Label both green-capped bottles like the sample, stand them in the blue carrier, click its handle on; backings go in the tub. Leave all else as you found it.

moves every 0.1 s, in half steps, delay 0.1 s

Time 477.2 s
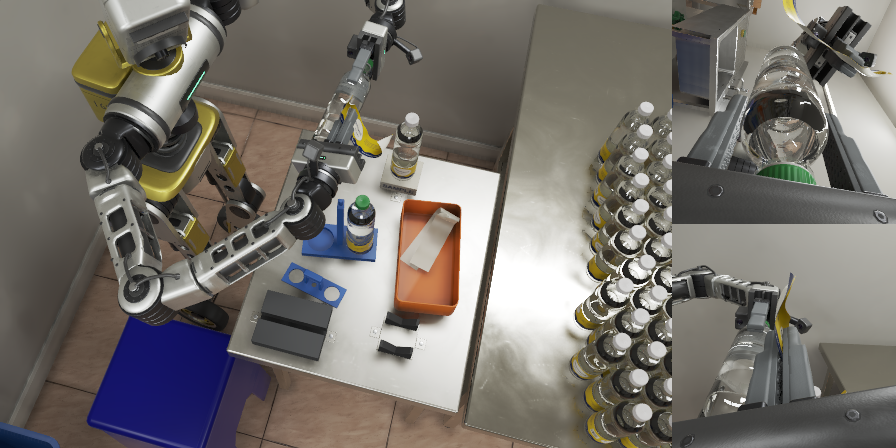C565 R509736416537499593587466465002e425757338 L510753439462500407500400500057e498761554

R492502503506502511500
R489502506507502519500
R487502506507500521500
R489502506506500515500
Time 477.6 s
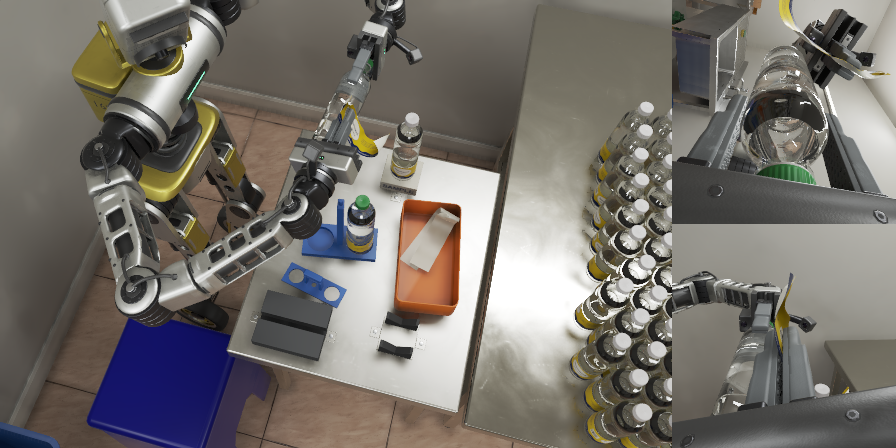C565 R508736417538499593590477463002e423756337 L510753439462500407500400500057e498761554

R488502504503500508500
R488502504
R490500503
R492500503
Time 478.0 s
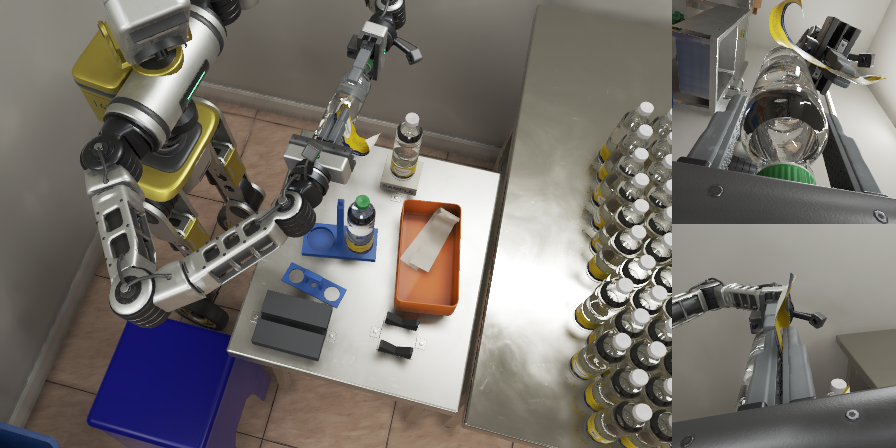C565 R505737418538499593591483463002e421756337 L510753439462500407500400500057e498761554

R494500503
hold
hold
hold
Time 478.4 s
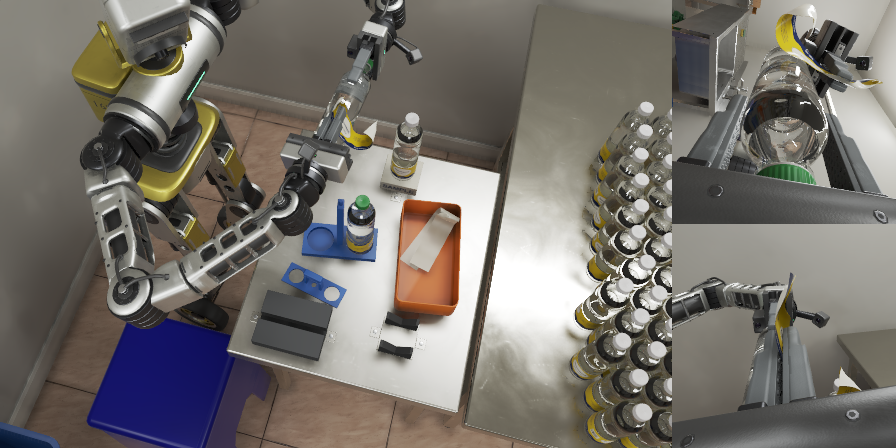C565 R504737418538500593591483463002e421756337 L510753439462500407500400500057e498761554

hold
hold
hold
R498500500497500490500
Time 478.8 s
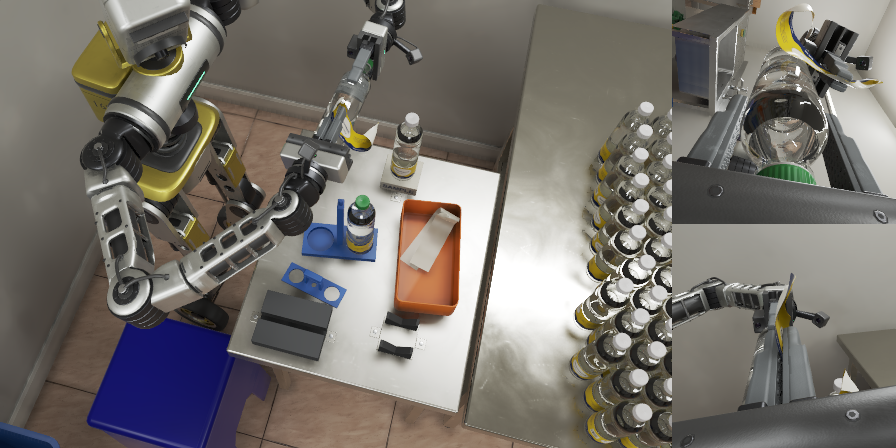C565 R505737418538500593591483463002e421756337 L510753439462500407500400500057e498761554

R496500501493500481500
R494500503490500477500
R492502503490500475500
R490504503488500474500
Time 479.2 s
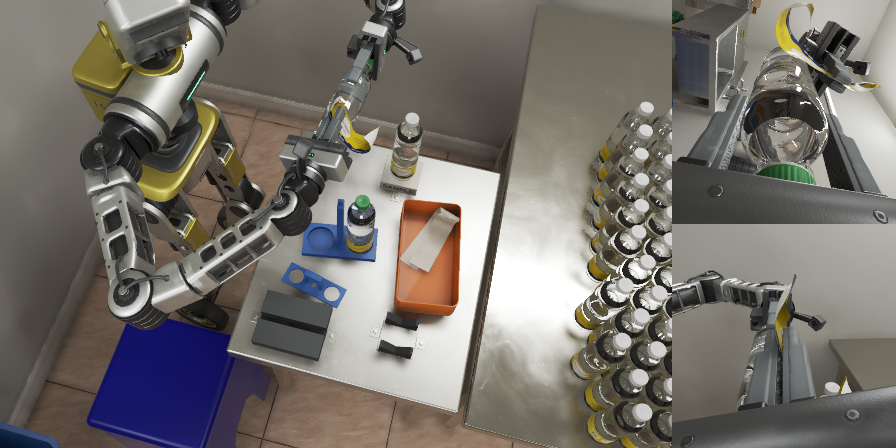C565 R504737418538500593588468464002e421758336 L510753439462500407500400500057e498761554

R489506506488500472500
R487506506487500470500
R486506504487500470500
R488506504487500470500e489506496
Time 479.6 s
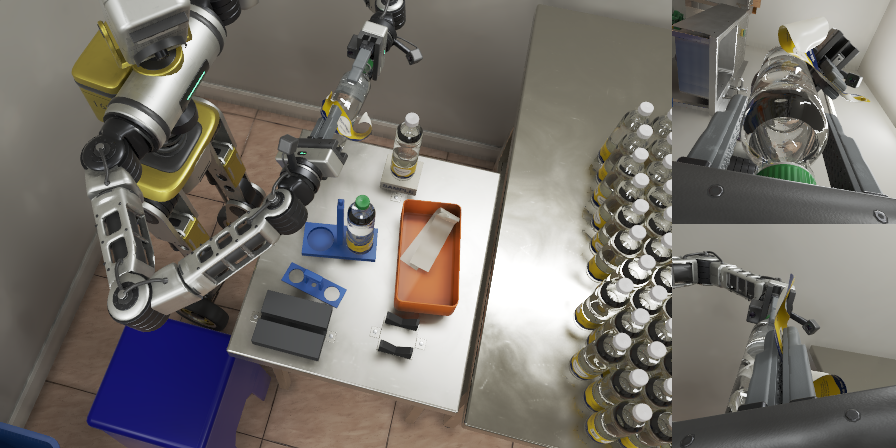C565 R501739419538500593579447468002e420761336 L510753439462500407500400500057e498761554

R490508503487500470500
R490508503487500470500
R490510503489500469500
R492508503490500471500
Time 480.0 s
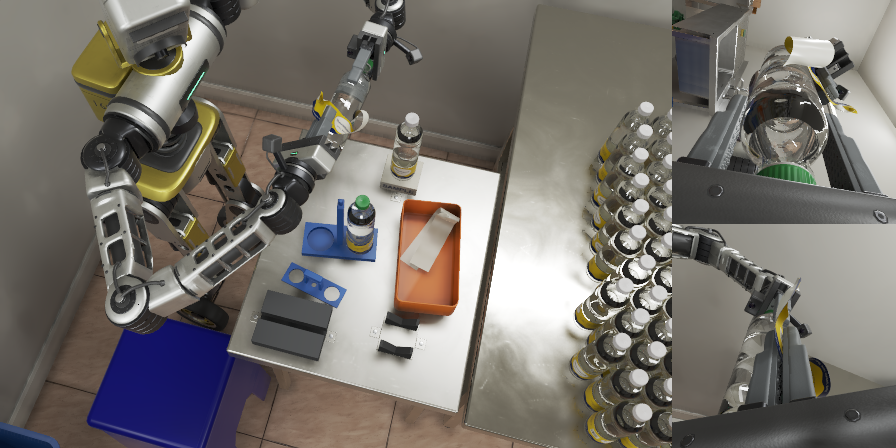C565 R500740420538500593566430473002e419762335 L510753439462500407500400500057e498761554

R494508503490500475500
R496504503494500485500
hold
hold
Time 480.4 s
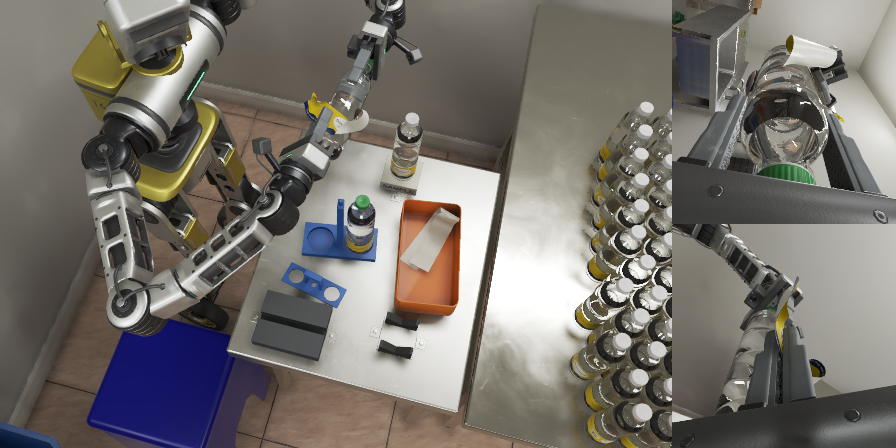C565 R498742420538499593553418478002e418765335 L510753439462500407500400500057e498761554

hold
R500500500504500514500
R500500500510500525500
R500500500510500525500
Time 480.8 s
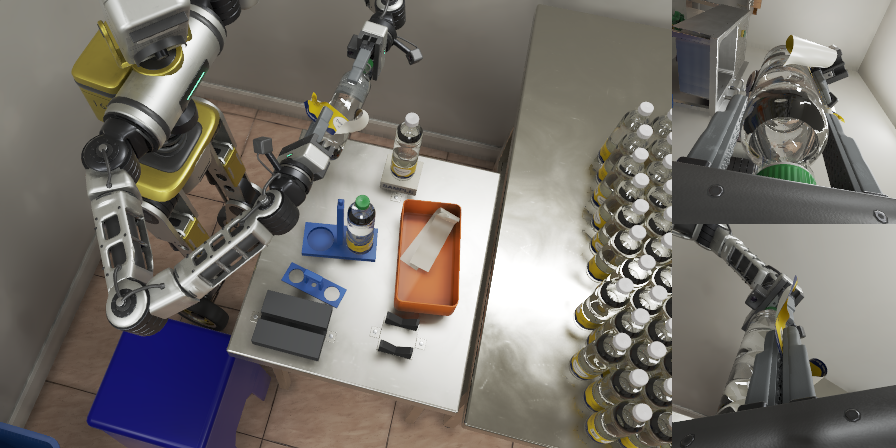C565 R498742420538500593558422476002e418764335 L510753439462500407500400500057e498761554

R498500500507500519500
R498502500506500515500
R498502500506500513500
R498502500506500511500
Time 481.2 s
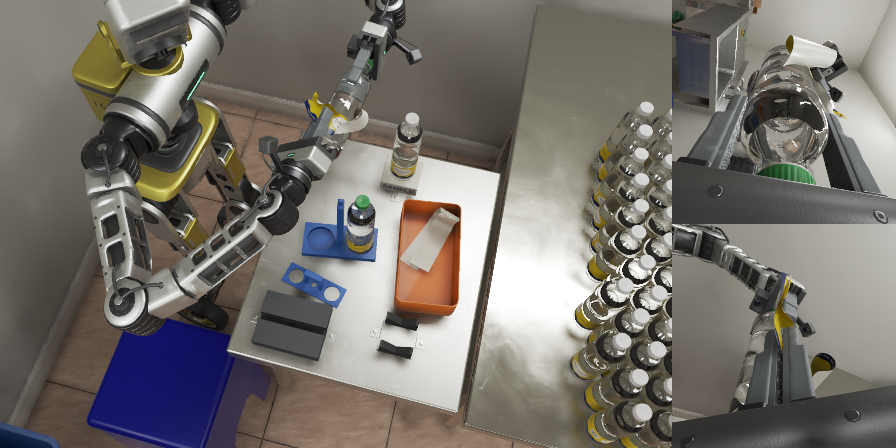C565 R498742420538500593568432472002e418763335 L510753439462500407500400500057e498761554

R498502500503500510500 L500498500
R498504502
R498504502
R498504500
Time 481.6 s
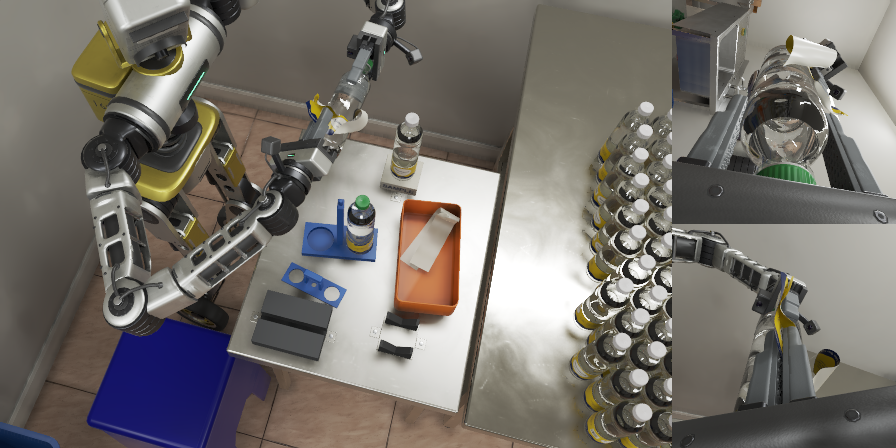C565 R498743421538500593572437471002e417763335 L510754439462500408500400500057e498761554

R498504500
R498502500500500498500
R498502502
R498502502500500498500
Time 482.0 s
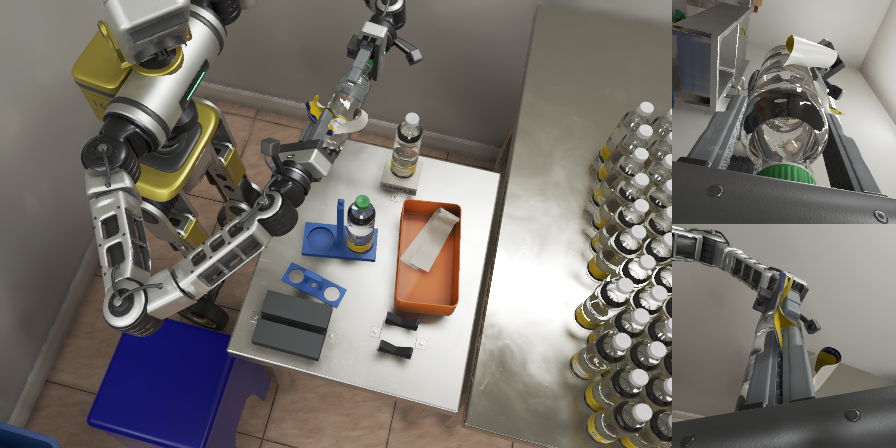C565 R498743421538500592571436471002e417764335 L510754439462500408500400500057e498761554

hold
hold
hold
R502498500497498496510
R502496500494498489511
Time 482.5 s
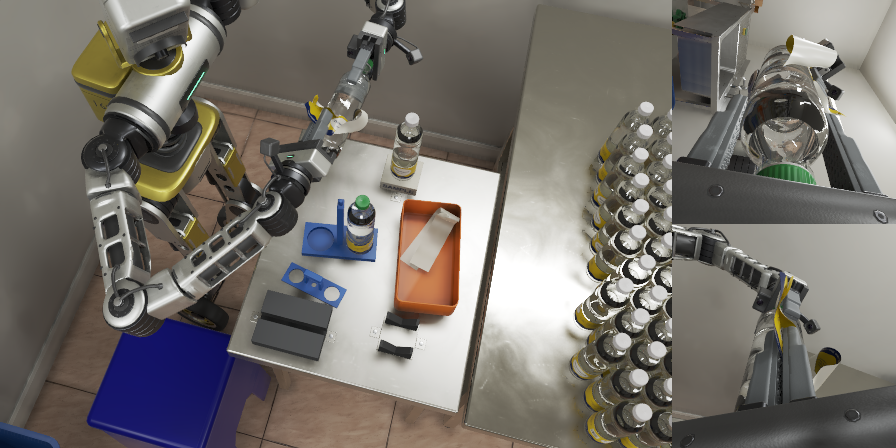C565 R498743421538499592570435471002e417764335 L510754439462501408499400499057e498761554

R498494500493500481500e498496500
R492496503490500477500
R487498506488500472500
R483500507487500468500
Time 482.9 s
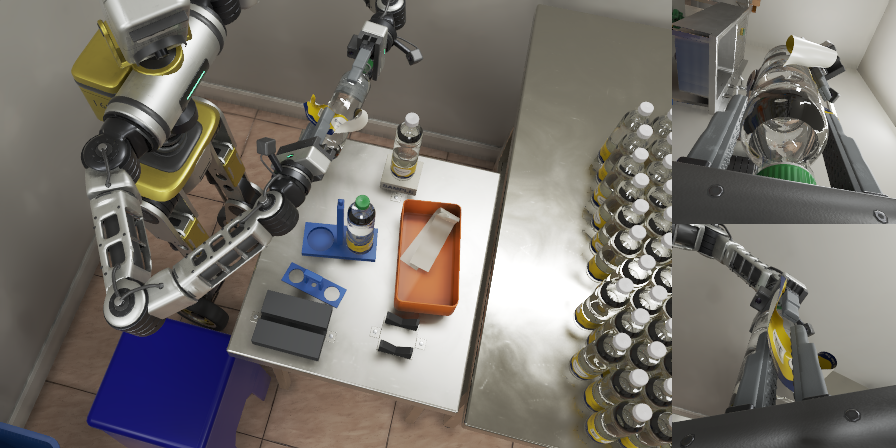C565 R497743421537500593560424476013e417764335 L509753439462500408500400500057e498761554

R481500507487500468500
R479500507487500470500
R479500509490500477500
R479498509494498485500
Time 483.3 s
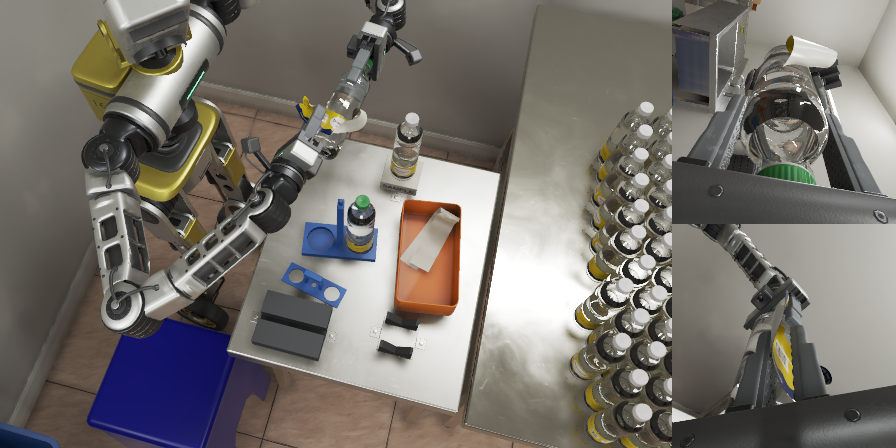C565 R494743422538500593543411482013e416766334 L509753439461500408500400501057e498761554

R479498509497498492500
R477498510 L506498499498494502500
R475496510
R479496509
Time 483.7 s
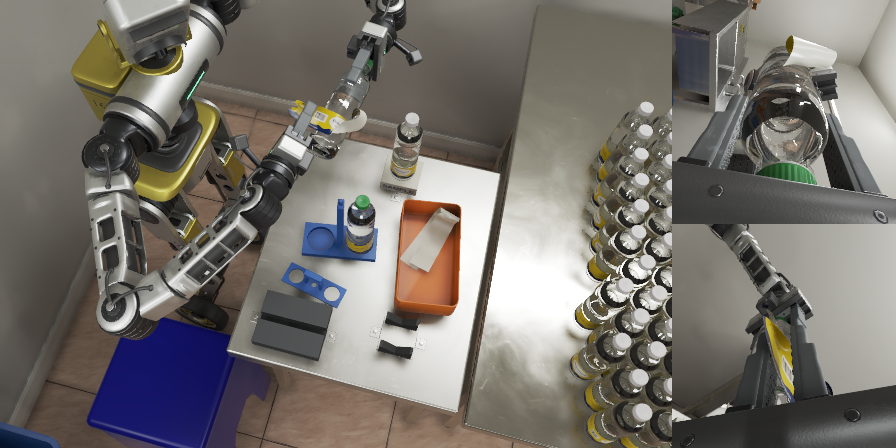C565 R490743424538500593536408485013e413766334 L509753439461500408500400500057e498761554

R477496510
R479496509
R479496509
R477496510
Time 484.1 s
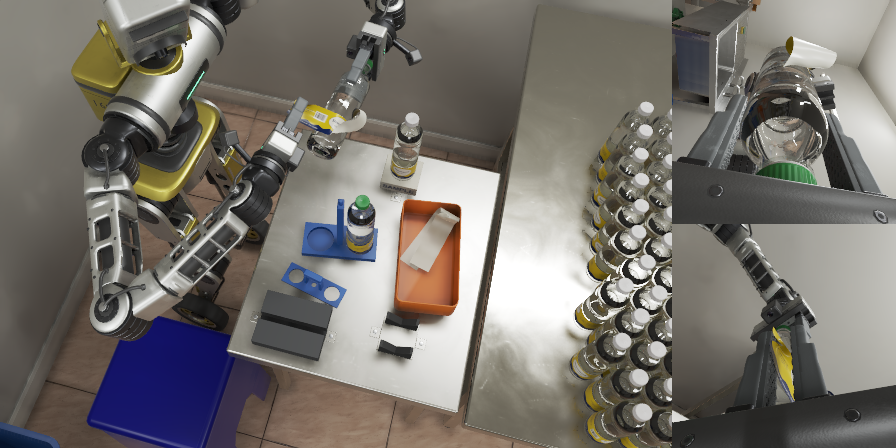C565 R486742426537500593536408485013e410765333 L509753439461500408500400500057e498761554

R479496509
R481498509
R485498506 L498496500
R488498504
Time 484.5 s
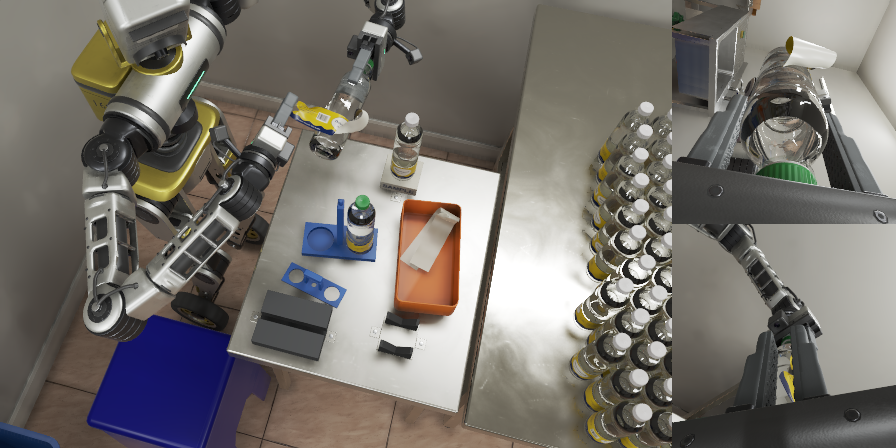C565 R482741428537500593536408485013e408765333 L510754439463500407500400500057e498761554

hold
R498498500
hold
hold
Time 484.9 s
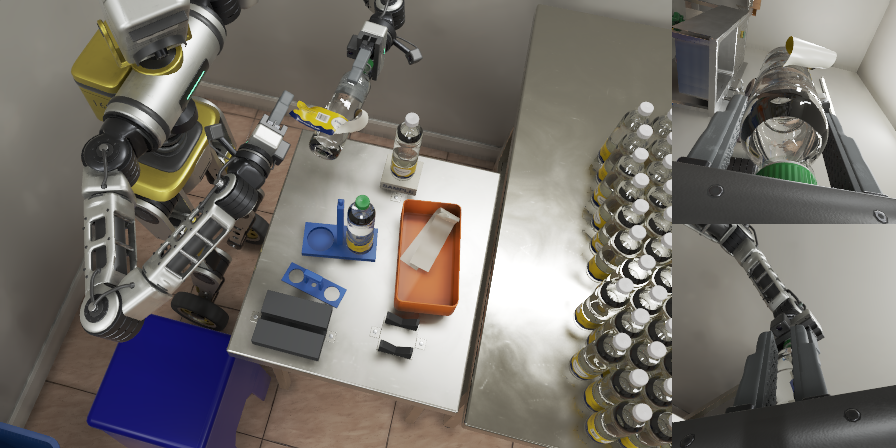C565 R480741428537500593536408485013e408765333 L510754439463500407500400500057e498761554

R491500483501500504500
R485498466503500508500
R482498448509500517500
R483502440513500532540
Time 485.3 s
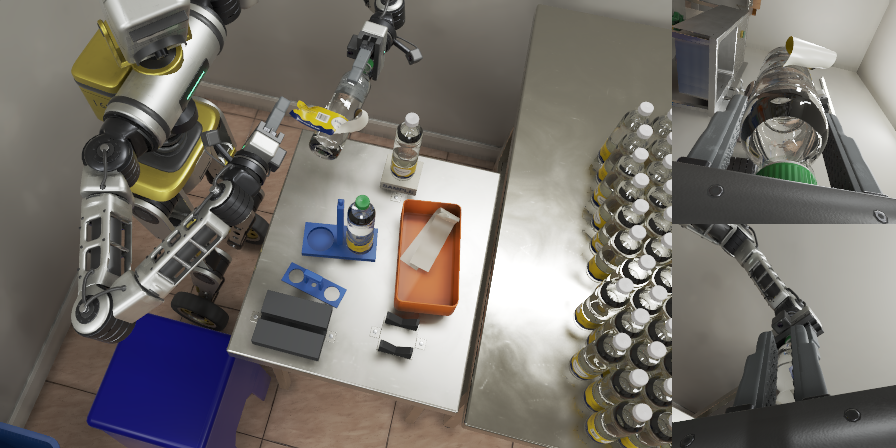C565 R478741421537500593542411483013e401766332 L510753439463500407500400500057e498761554

R496510448523500555540e459490498 Le500502498
R510514462530500576540
R520518471536500588540
R524520474538500591540
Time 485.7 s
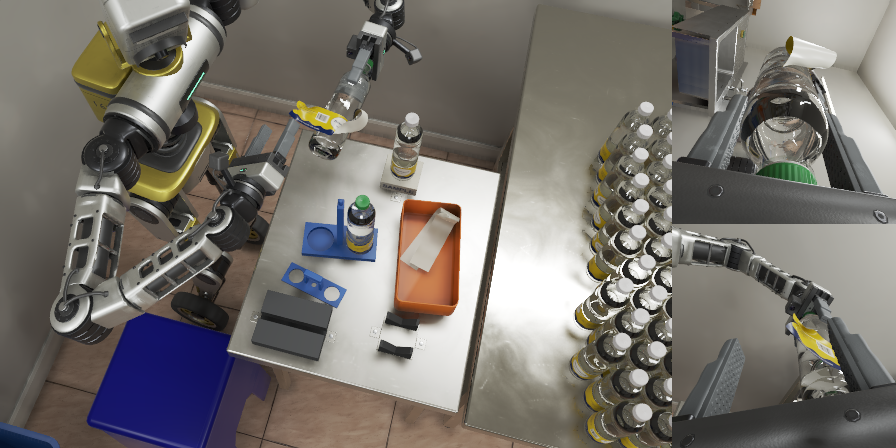C565 R479744412537500593580449468094e396764332 L510754439463500407500400500057e498761554

R525522476538500593516
R525522480537500594500
R526522482536500592500e512488500 Le500502498
R526520484538500591500
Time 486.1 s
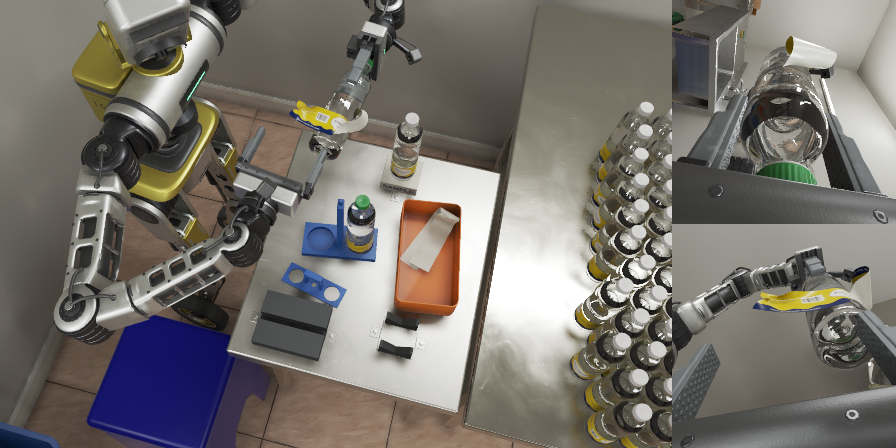C565 R485748407537500593591521464110e398763332 L510754439463500407500400500057e498760554

R528520486538502591500
R528522488537500594500
R529522490537500594500
R529520494536500590500e523484503
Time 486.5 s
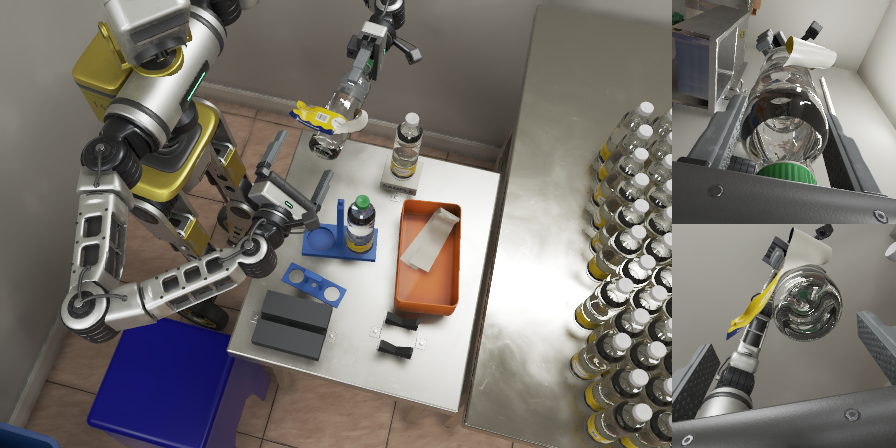C565 R490752405537500593560576476110e401762332 L510753439463500407500400500057e498760554

R531518501532502580500
R528514514526502565500
R528508536516500538500
R526502553506500513500
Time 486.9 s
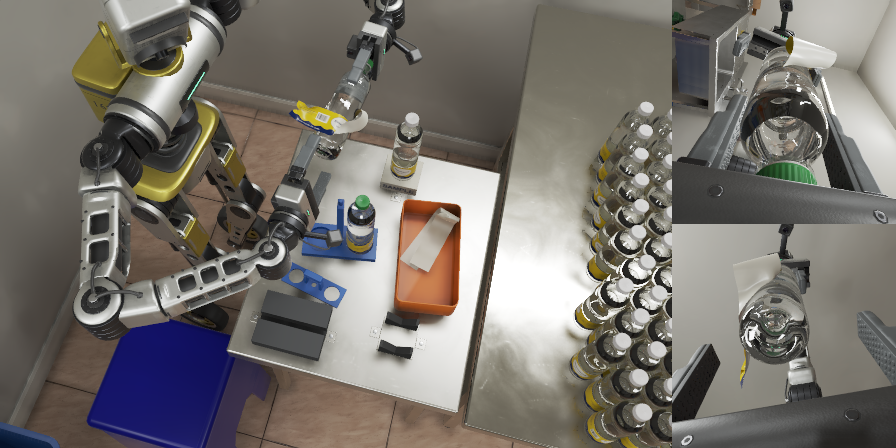C565 R497756406538500593510599495110e406759333 L510754439463500407500400500057e498760554

R526500563
R523500561
R520500552
R514500536
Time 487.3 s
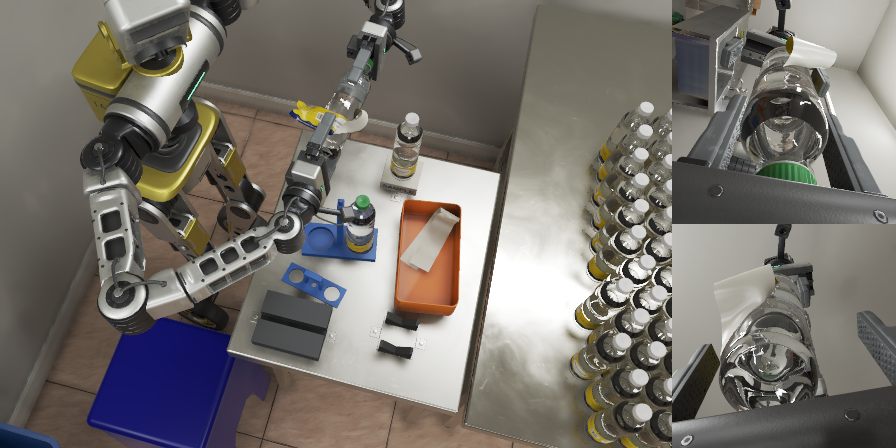C565 R503756420537500593508600496110e418758335 L510754439463500407500400500057e498760554

R507500519
hold
hold
hold
hold
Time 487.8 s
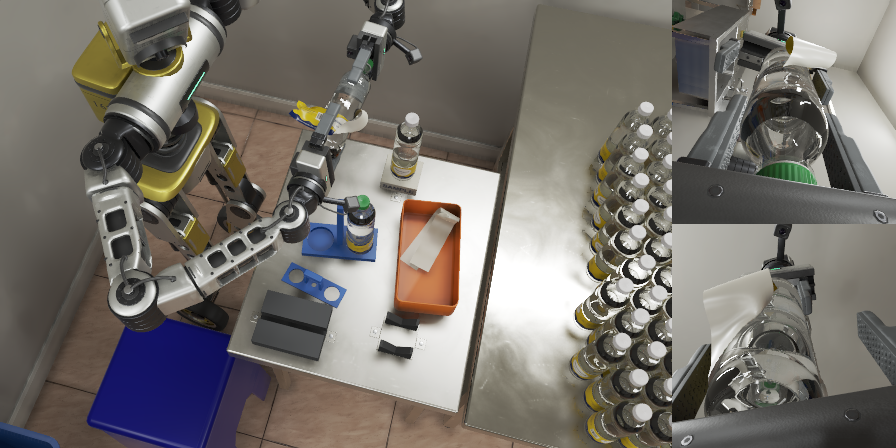C565 R504756423538500593508600496110e420758336 L510754439463500407500400500057e498760554

R500506500
R500512498
R502514498497500494500
R504510497494500487500
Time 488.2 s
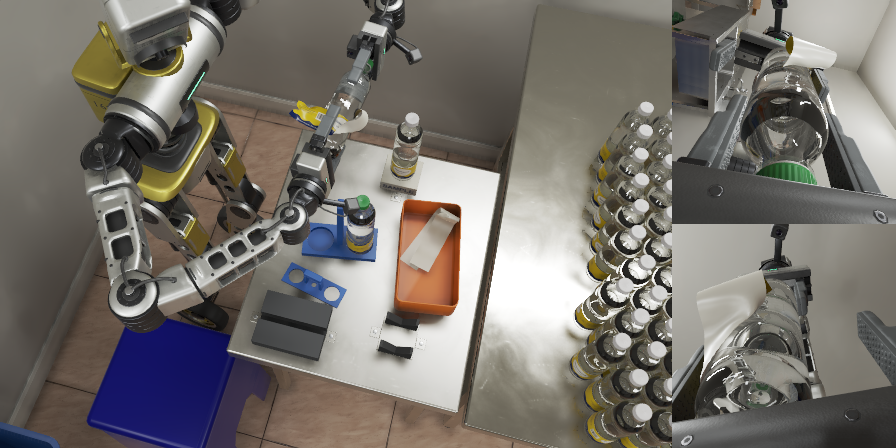C565 R504758422538500593510599496110e420760336 L510754439463500407500400500057e498760554

R506504499487500470500
R508500497481500452500e509510503
R510498497477500443500e509508503
R510494497477500441500e509514503 Le500502500
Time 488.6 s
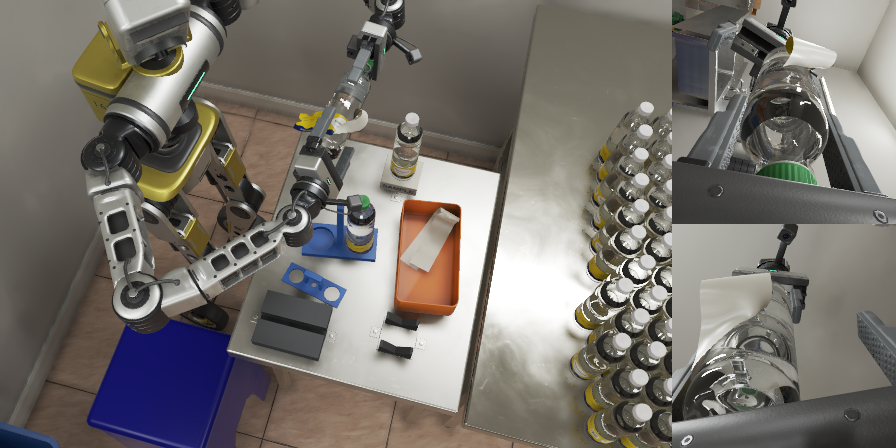C565 R505759422538500593535593485110e421761336 L510753439463500407500400500057e498760554

R510494497475500441500
R510492497475500441500
R508490497475500441500
R506488497477500439500
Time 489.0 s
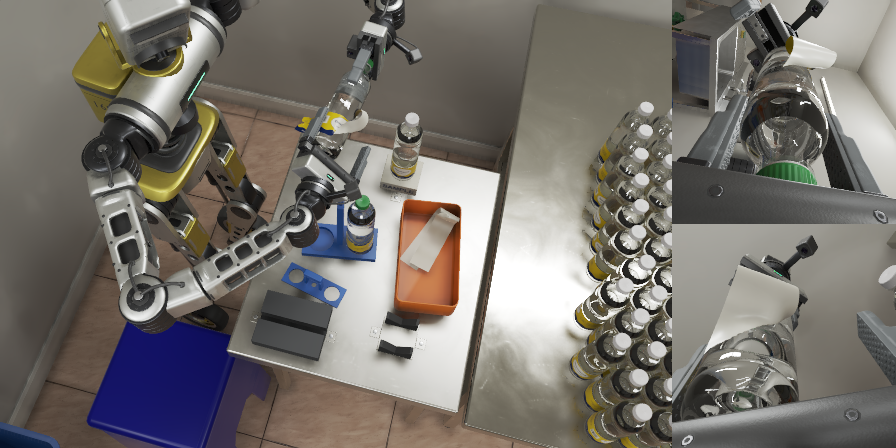C565 R508757421538501593571565471110e423764337 L510754439463500407500400500057e498760554

R506488497477500441500
R504490497477500445500
R502488500478500447500
R500490500478500447500e502506502
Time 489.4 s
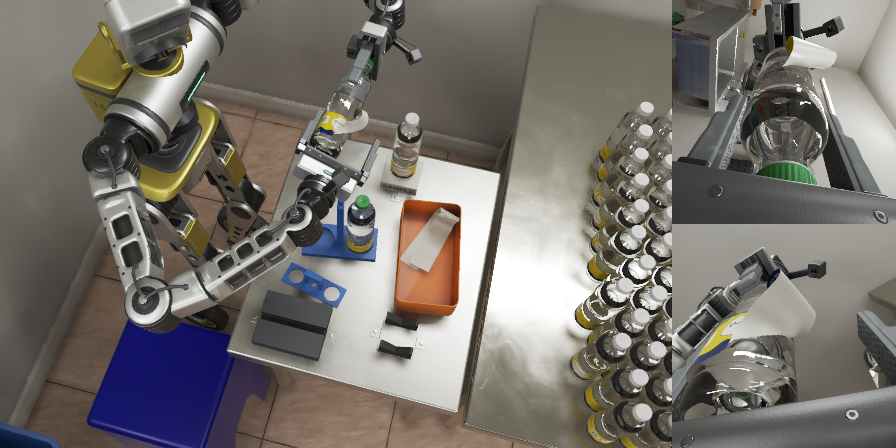C565 R509754421538500593591518463110e425769338 L510754439463500407500400500057e498760554

R500490500478500449500e502506502
R500490500480500448500e502510502
R498490500480500448500
R498488500478500449500
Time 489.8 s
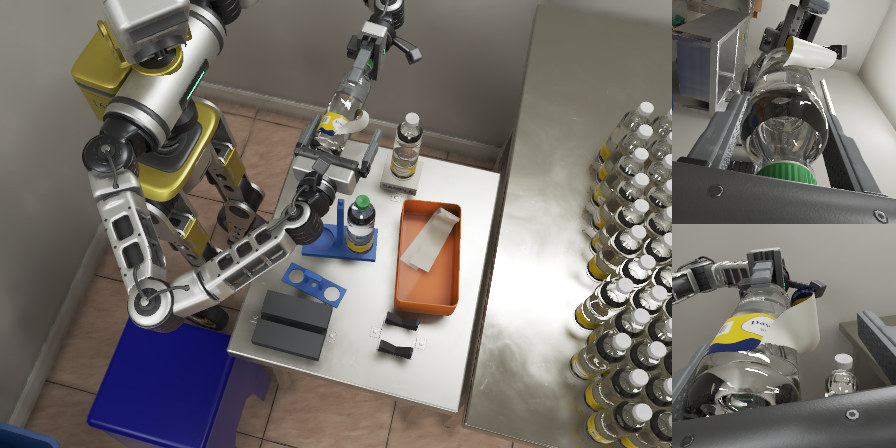C565 R509752421538500593590476463110e425770338 L510754439464501407500400500057e497759554

R496490503478500449500
R496490503478500449500
R494492501478500449500 L496496501496504503500
R494492501480500448500
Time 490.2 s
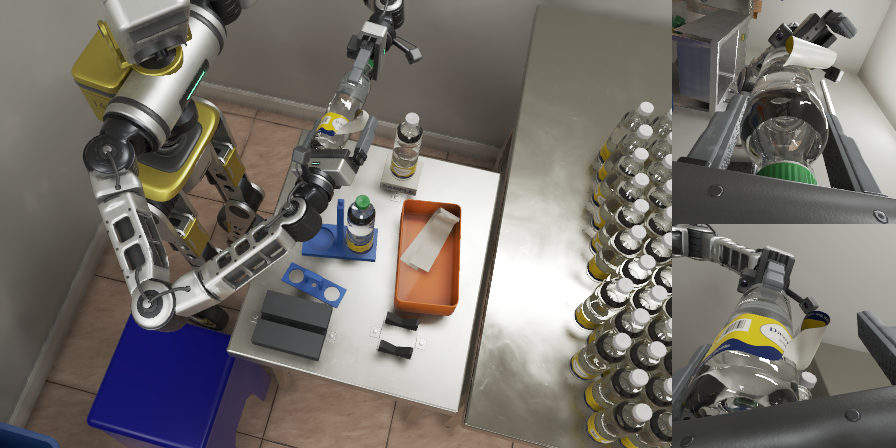C565 R508750421538501593574439470110e426773339 L510753439463500407500400500057e497760554

R492492503480500448500
R492492503478500447500e502506502
R491492505478498447500e502506502
R490494503478500449500
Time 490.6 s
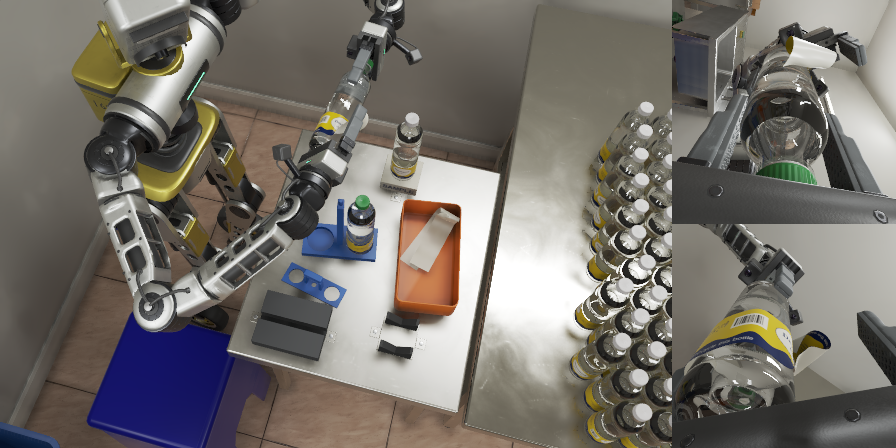C565 R506748422538500593544412483110e426775339 L510754439463500407500400500057e498760554

R490494503480500448500
R488496504480500450500
R491498505481500456500
R493500505485500466500
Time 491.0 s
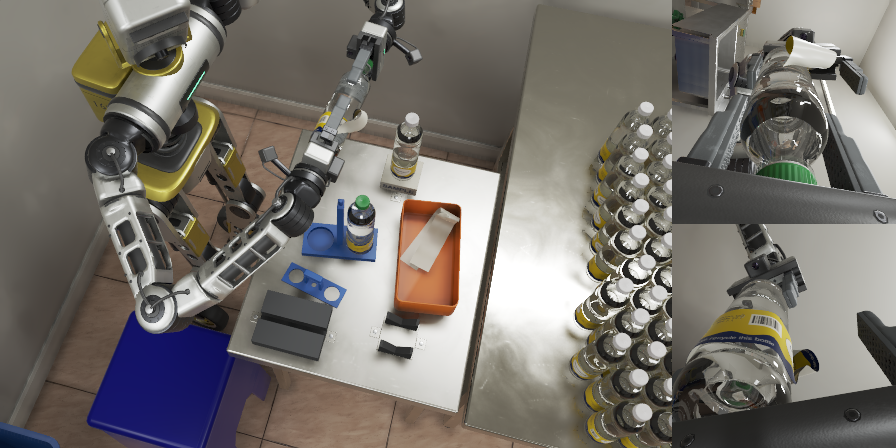C565 R504748422538500593513401495110e426778339 L510754439462500407500400500057e498760554

R496500503491498481500
R498500500
R500500500500500498500
R498500500
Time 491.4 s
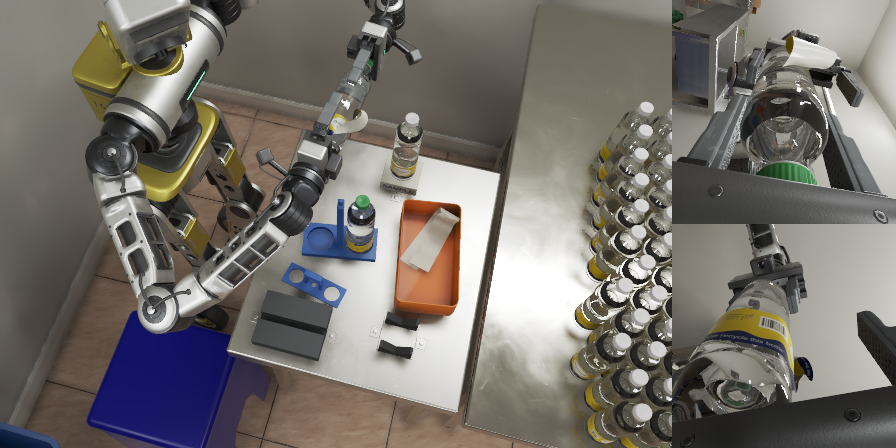C565 R504748423537501593500400501110e427780340 L510754439462500407500400500057e498760554

hold
hold
R500500500500500498500
R500504500497500494500
R498512500
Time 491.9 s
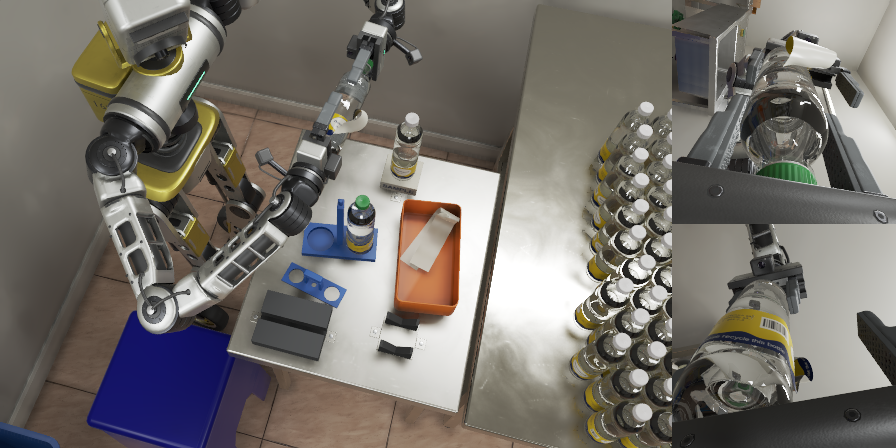C565 R503748423537500593498400501110e426780340 L510754439462500407500400500057e498760554

R498520500500500498484
R500520500
R500516500500500500475
R500514500
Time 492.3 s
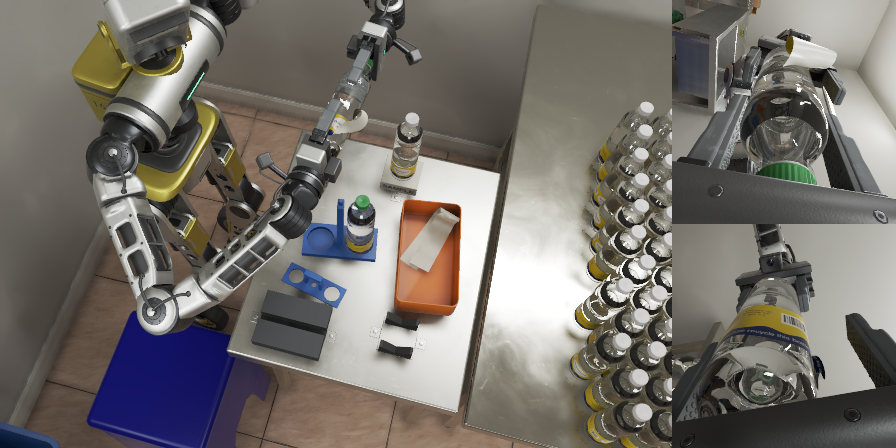C565 R503751423538500593497400502094e426782340 L510754439462500407500400500057e498760554

R500510500500500500486
R500506500501500504500
R500502500503500510500
R498500500509500519500e495488495
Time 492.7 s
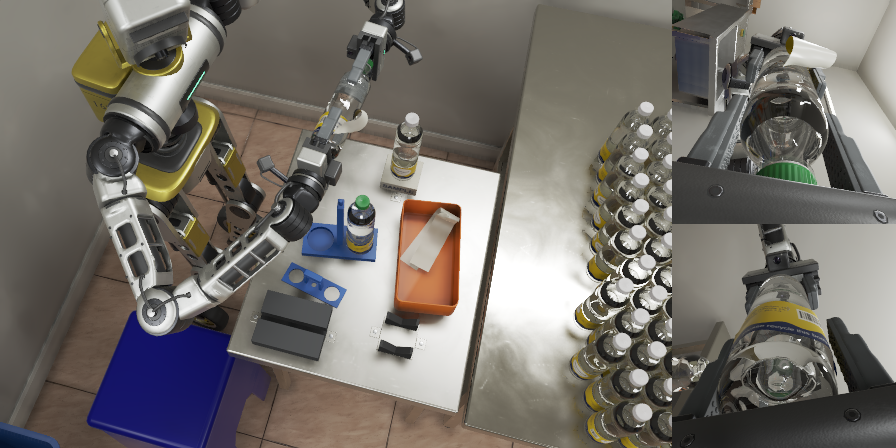C565 R503753423537501593499400501066e425783340 L510754439462500407500400500057e498760554

R498498500512500528500
R500498500513500534500
R500500500516500538500
R500500500516500538500
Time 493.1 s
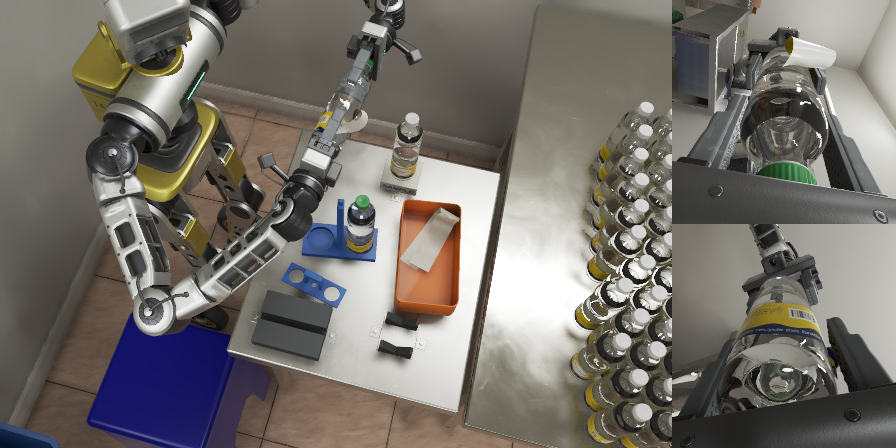C565 R503753423537500593521402492066e424780339 L510754439463500407500400500057e498760554

R498500500516500538500
R500500500516500538500
R500500502516500538500
R500500502516500540497
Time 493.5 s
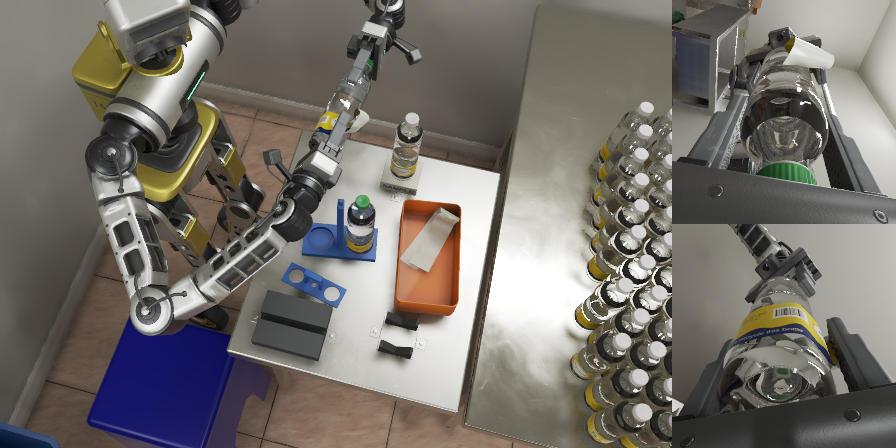C565 R503753423537500593547414481067e424778338 L510754439463500407500400500057e498760554

R500500500516500540509
R500500500516500540500 L496496501
R500502500516500540500e497480496
R500502500516500540500
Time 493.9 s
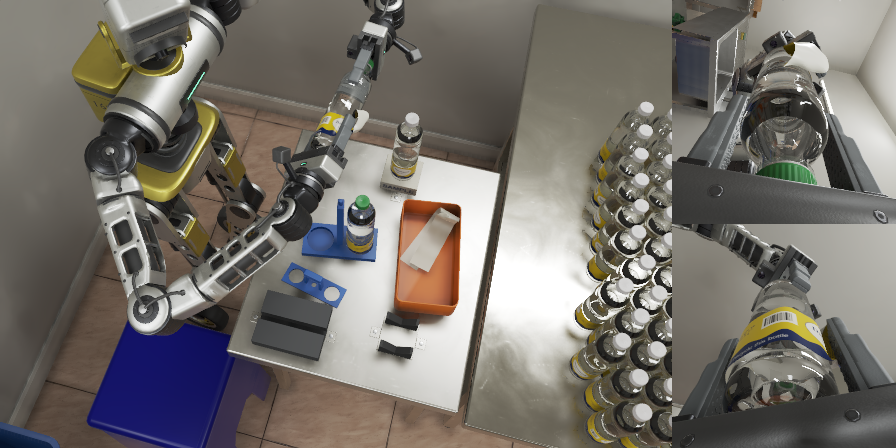C565 R503753423537500593567431473066e423776338 L510754439464501407501400499057e497760554

R500500500516500540497
R500500500514500538496
R500502500513500532500
R500502500509500521500
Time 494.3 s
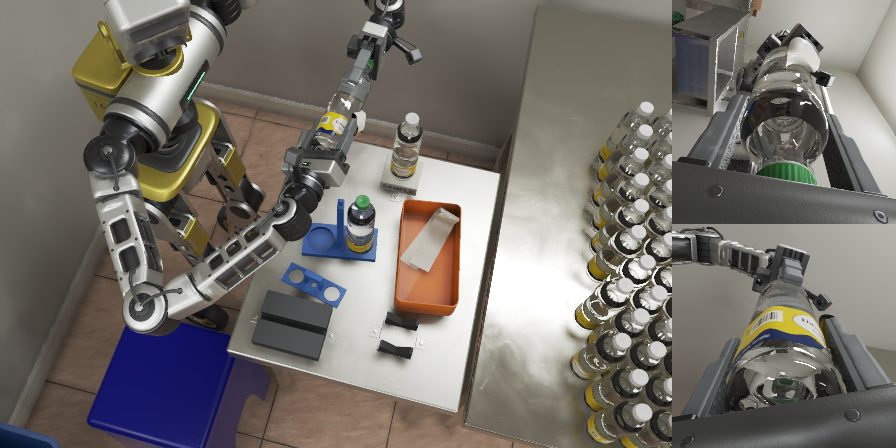C565 R503753423538500593584459466064e422772337 L510754439464500407502400499057e497760554

R502502500504500512500
R502502500
R502502500500500502503
hold
